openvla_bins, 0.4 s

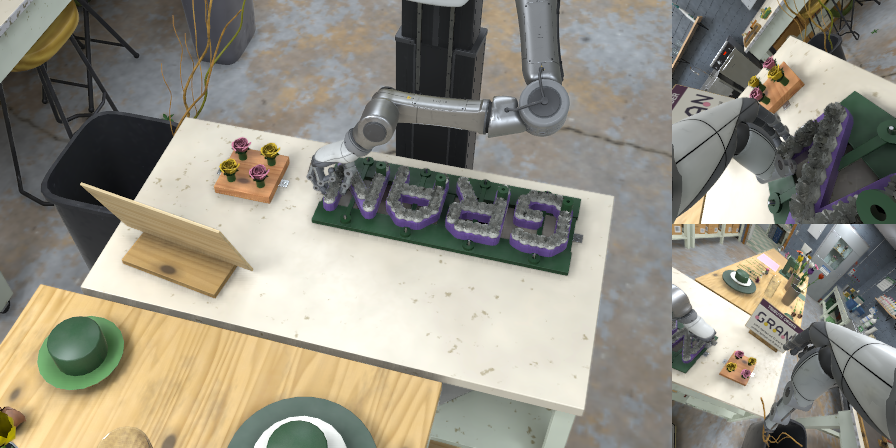R -202 -554 1793, 5 65 76, -39 71 -58, 104, tips 9 -10 133, 25 112 135, 7 113 135, -11 113 131. L -6 -84 1937, 2 77 64, 96 17 -23, 26, tips 15 -28 134, 26 -70 136, 7 -71 135, -11 -46 60. Base. Camera 1460, -5 -65 -76

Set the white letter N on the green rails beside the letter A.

128 128 128 128 128 128 255 128 128 128 128 128 128 128 128 128 128 128 128 128 128 129 128 128 128 68 128 150 134 130 117 131 129 118 131 128 128 128 128 128 128
